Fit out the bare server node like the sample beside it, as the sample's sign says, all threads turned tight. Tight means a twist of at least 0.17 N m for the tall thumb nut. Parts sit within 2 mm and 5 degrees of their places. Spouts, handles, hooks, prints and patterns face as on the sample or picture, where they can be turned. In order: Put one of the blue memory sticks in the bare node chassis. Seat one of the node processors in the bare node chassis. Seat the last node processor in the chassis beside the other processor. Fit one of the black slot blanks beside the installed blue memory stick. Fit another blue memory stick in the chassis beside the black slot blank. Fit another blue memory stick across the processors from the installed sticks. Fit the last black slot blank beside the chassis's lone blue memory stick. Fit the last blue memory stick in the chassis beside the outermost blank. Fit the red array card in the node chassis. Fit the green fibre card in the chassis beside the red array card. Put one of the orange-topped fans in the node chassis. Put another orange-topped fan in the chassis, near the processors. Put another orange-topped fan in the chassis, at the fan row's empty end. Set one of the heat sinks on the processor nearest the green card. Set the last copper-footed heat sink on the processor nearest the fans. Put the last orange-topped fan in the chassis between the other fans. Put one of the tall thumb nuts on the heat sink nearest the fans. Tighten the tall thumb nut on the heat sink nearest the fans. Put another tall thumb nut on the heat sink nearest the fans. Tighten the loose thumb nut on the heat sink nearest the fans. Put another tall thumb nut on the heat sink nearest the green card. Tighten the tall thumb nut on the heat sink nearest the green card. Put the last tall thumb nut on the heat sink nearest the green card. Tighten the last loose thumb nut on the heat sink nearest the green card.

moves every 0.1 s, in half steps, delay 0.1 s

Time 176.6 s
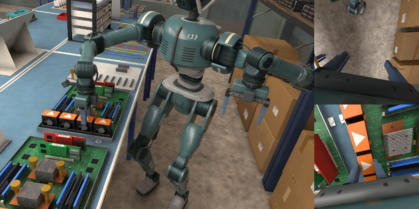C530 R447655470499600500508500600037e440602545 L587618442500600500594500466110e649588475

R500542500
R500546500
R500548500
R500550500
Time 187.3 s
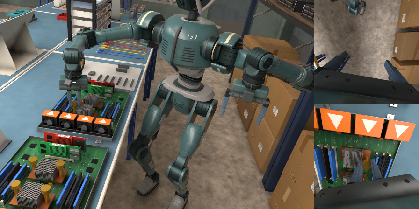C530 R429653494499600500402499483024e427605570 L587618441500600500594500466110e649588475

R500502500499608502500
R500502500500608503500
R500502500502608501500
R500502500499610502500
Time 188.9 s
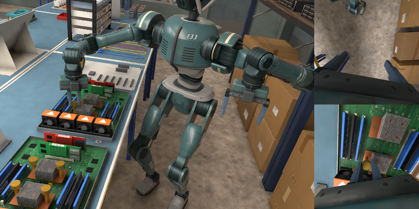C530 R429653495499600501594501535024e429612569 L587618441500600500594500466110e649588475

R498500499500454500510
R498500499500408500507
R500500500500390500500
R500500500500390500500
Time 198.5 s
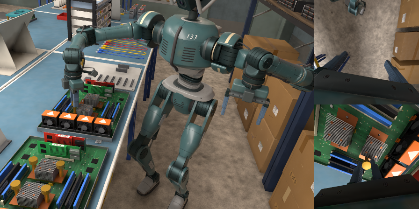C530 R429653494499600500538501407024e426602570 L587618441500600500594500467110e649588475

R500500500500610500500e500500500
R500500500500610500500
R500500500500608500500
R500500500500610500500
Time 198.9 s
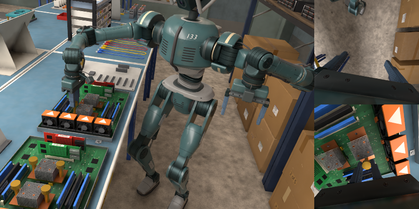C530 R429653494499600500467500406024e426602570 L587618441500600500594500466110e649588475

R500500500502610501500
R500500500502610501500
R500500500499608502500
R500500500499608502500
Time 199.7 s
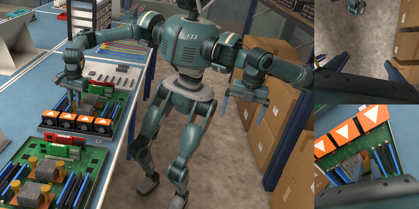C530 R429653495499600500409499541024e427606570 L587618441500600500594500467110e649588475

R500500500502608501500
R500500500500610500500
R500500500500610500500
R500498500500610500500
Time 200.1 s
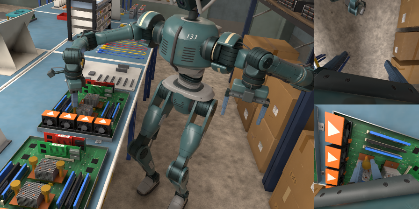C530 R429653495499600500469499595024e427608570 L587618441500600500594500467110e649588475

R500498500502610501500
R500498500502608501500
R500498500499608502500
R500498500499610502500
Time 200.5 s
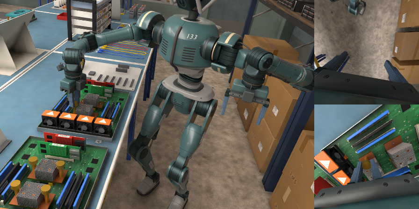C530 R429653495499600501558500582024e428610569 L587618441500600500594500467110e649588475

R498498499499602502500
R498498499500564500500
hold
hold
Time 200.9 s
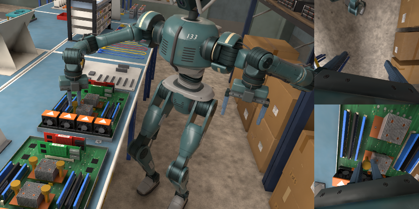C530 R429653495499600501593500537024e429612569 L587618441500600500594500466110e649588475

hold
R500498500500454500510
R500498500500408500507
R500500500502392501500
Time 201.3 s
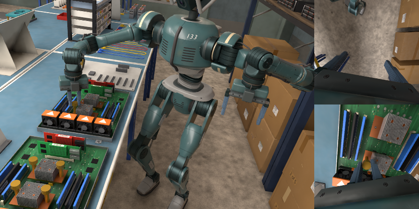C530 R429653494499600500583500556030e428611569 L587618441500600500594500466110e649588475

R500500500500390500500
R500500500500390500500
R500500500500390500500
R500502500501392498500
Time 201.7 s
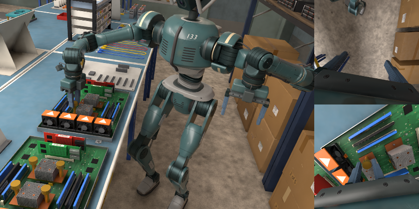C530 R429653494499600500514500599031e428608569 L587618441500600500594500466110e649588475

R500502500501392498500
R500500500500390500500
R500498500500390500500
R500500500500392500500
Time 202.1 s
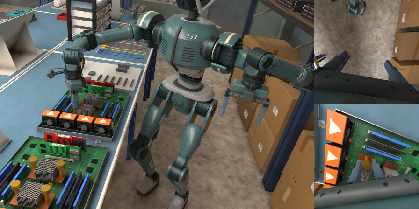C530 R429653494499600501437499578031e427606569 L587618441500600500594500466110e649588475

R500500500500392500500
R500500500500390500500
R500500500500390500500
R500500500501392498500
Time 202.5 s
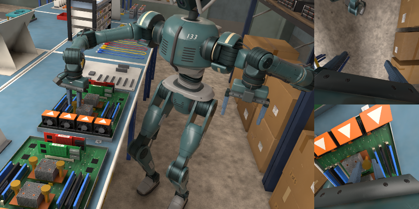C530 R429653494498600500400498506031e427605570 L587618441500600500594500467110e649588475

R499500502501392498500
R500500500500390500500
R500500500500390500500
R500500500500390500500
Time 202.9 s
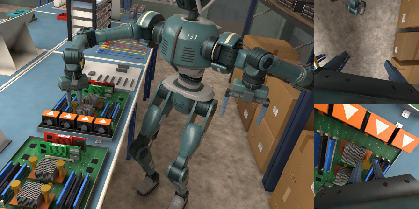C530 R429653494499600501421499438031e426604570 L587618441500600500594500467110e649588475

R500500500501392498500
R500500500501392498500
R500500500500390500500
R500500500500390500500
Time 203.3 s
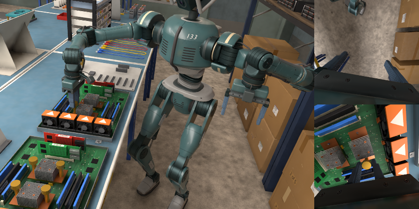C530 R429653494499600501492501400031e426602570 L587618441500600500594500466110e649588475

R500500500500390500500
R500500500500390500500
R500500500501392498500
R500500500501392498500
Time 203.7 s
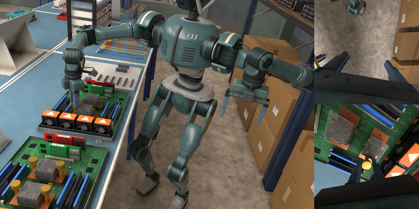C530 R429653495499600500575501434031e426601570 L587618441500600500594500466110e649588475

R500500500500406500469
R500500500500482500500
R500500500500564500500
R500500500500602500500
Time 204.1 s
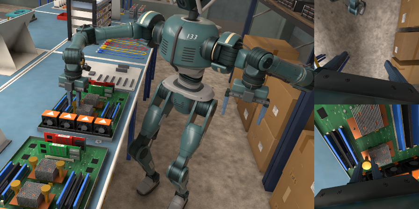C530 R429653494499600500596501472024e426601570 L587618441500600500594500467110e649588475

R500500500500610500500
R500500500502610501500
R500500500502610501500
R500500500500610503500
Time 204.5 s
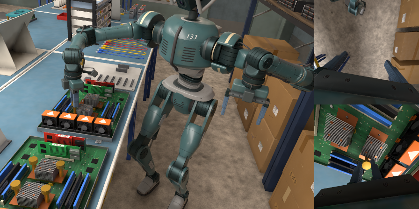C530 R429653494499600500538501407023e426602570 L587618442500600500594500466110e649588475

R500500500500610503500e500498500
R500500500502610501500
R500500500500610500500
R500500500500608500500
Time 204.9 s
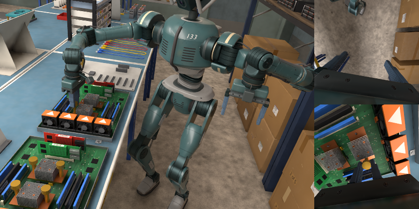C530 R429653494499600500466500406024e426602570 L587618441500600500594500466110e649588475

R500500500500608500500
R500500500500610500500
R500500500500610500500
R500500500500610500500
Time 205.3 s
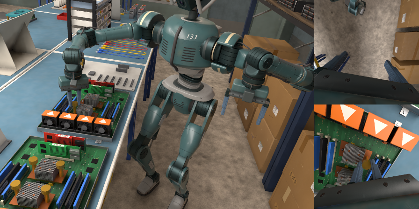C530 R429653494499600500408499461023e426604570 L587618441500600500594500466110e649588475

R500500500500610503500
R500500500500610503500
R500500500499610502500
R500500500499608502500
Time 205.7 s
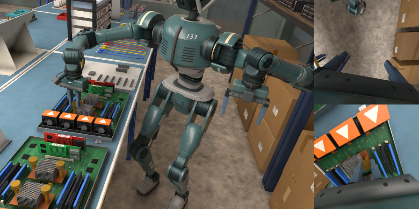C530 R429653495499600500409499542024e427605570 L587618441500600500594500466110e649588475

R500500500502608501500
R500500500502610501500
R500500500500610503500
R500500500500610503500
